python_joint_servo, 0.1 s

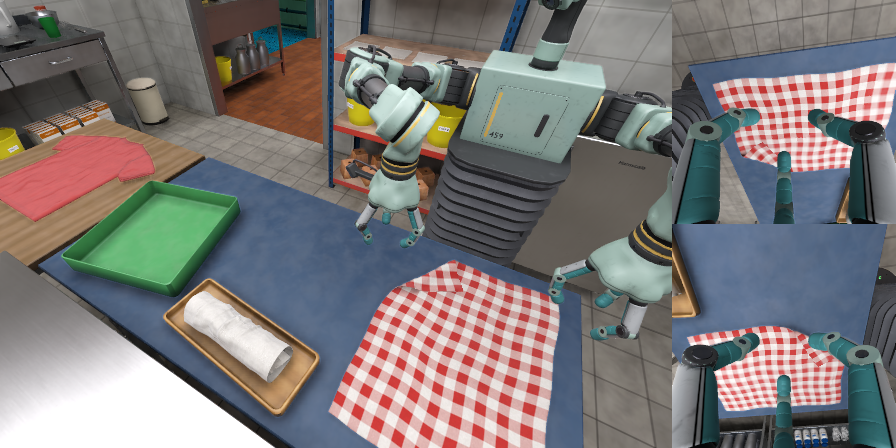R joints 108 25 -100 70 -111 114 44, 591 -173 197, 0 0 -100, -80 60 0, 64, tips 0 -40 147, 35 20 147, -34 20 147. L joints 101 26 -86 70 -128 127 23, 592 180 197, 0 0 -100, 92 39 0, 63, tips 0 40 147, 35 -20 147, -35 -20 147. Torso joints 304. Base. Camera 1029 -55 647, -63 -34 -70, -48 88 1
right.servo_j([1.891, 0.439, -1.750, 1.227, -1.946, 1.995, 0.759])
right.gripper.move(0.064)
right.move_thumb(0.000, -0.040, 0.147)
right.move_index(0.035, 0.020, 0.147)
right.move_middle(-0.034, 0.020, 0.147)
left.servo_j([1.768, 0.460, -1.505, 1.225, -2.236, 2.210, 0.401])
left.gripper.move(0.063)
left.move_thumb(0.000, 0.040, 0.147)
left.move_index(0.035, -0.020, 0.147)
left.move_middle(-0.035, -0.020, 0.147)
torso.move(0.304)
base.move(0.000, 0.000, 0.000)

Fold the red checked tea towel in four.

right.servo_j([1.823, 0.416, -1.729, 1.189, -1.978, 1.958, 0.977])
right.move_thumb(0.000, -0.039, 0.147)
right.move_index(0.034, 0.020, 0.147)
right.move_middle(-0.034, 0.019, 0.147)
left.servo_j([1.726, 0.461, -1.533, 1.195, -2.211, 2.128, 0.200])
left.gripper.move(0.064)
